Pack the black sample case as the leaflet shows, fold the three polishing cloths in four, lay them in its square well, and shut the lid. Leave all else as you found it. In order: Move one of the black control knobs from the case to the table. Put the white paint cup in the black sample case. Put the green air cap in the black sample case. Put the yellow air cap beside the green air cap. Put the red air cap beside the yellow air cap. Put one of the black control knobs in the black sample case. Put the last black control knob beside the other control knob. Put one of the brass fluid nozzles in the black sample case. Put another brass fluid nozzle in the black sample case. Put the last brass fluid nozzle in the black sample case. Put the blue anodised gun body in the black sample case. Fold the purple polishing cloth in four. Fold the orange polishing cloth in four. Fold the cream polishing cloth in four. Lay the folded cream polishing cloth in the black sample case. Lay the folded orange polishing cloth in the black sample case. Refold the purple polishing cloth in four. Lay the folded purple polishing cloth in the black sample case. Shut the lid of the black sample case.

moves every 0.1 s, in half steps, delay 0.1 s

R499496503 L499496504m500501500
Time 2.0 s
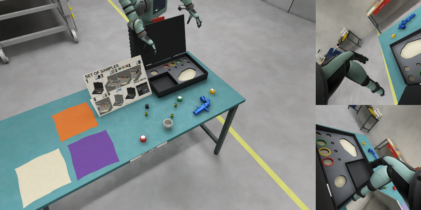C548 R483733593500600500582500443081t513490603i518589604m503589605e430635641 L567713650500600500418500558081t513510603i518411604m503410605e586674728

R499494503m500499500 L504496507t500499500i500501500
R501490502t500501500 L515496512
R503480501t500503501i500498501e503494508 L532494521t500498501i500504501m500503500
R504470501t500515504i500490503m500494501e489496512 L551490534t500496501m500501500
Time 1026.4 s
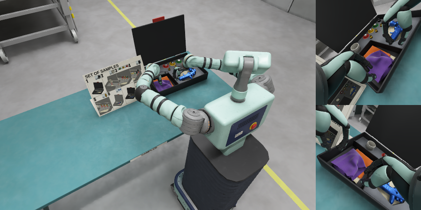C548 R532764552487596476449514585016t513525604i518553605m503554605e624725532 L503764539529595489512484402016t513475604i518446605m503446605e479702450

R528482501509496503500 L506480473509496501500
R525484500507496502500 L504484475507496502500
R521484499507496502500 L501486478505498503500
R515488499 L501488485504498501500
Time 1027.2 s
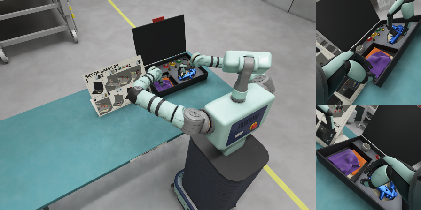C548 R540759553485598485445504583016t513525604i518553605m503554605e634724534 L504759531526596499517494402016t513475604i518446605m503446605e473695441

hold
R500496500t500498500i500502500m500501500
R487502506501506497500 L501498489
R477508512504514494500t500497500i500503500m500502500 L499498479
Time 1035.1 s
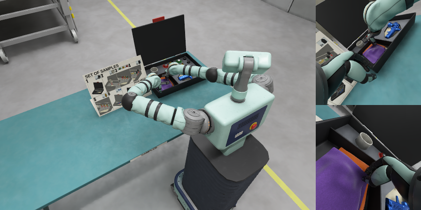C548 R516785573496600500475499597001t513533603i518547604m504547604e585722512 L502760516526596499517494402016t513475604i518446605m503446605e466693428

R505494503504498501500t500499500i500501500m500502500e495500497
R505494503504498501500t499492501i500507501m500507500e501502502
R505496503503498501500t499493502i500505501m500505501e494498496
R503494503503498501500t500489502i500509501m500508501e488496489
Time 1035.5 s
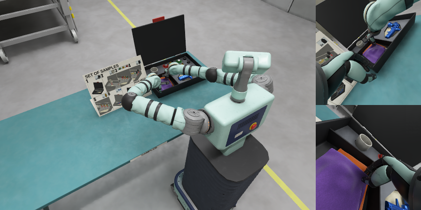C548 R515785575496600503473496596009t513529604i518551605m504551605e584722511 L502760516526596499517494402016t513475604i518446605m503446605e466693428

R503492503504498501500t500496500i500503500m500503500e490496489
R503490503505498503500t500495500i500505500m500505500e500500500
R505486503507498502500t500499500i500501500m500501500e512502511
R505484503507498502500t500497500i500503500m500503500e518504517
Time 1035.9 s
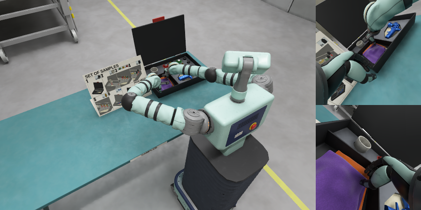C548 R514784576495600505472494596020t513523604i518556605m504556605e583721510 L502759516526596499517494402016t513475604i518446605m503446605e466693428

R505482503505498503500e519504519
R507480502504498501500e518502517
R508476499e518498517
R509474497503500501500e521496520
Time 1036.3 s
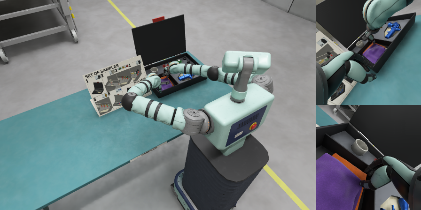C548 R514780578494599510470489595026t512520605i518559605m504559605e588722515 L502759516526596499517494402016t513475604i518446605m503446605e466693428

R513472494
R519470487498496501500
R528470482498494501500
R534470480496494499500
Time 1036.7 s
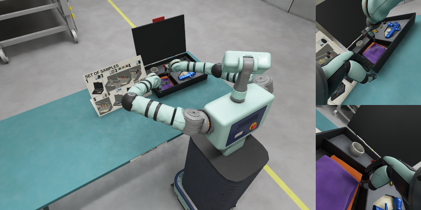C548 R516775577494599510469488594026t512520605i518559605m504559605e595721521 L502760516526596499517494402016t513475604i518446605m503446605e466693428

R535470478496492499500
R535470478496492499500
R533468479496494499500
R534470476495494497500
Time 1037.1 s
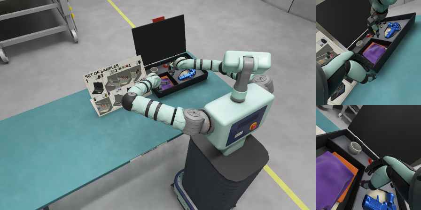C548 R523769572493599508464490593026t512520605i518559605m504559605e608722529 L502760516526596499517494402016t513475604i518446605m503446605e466693428

R534472476495492497500
R534476476495492497500
R535480474495492497500
R535482474497490499500
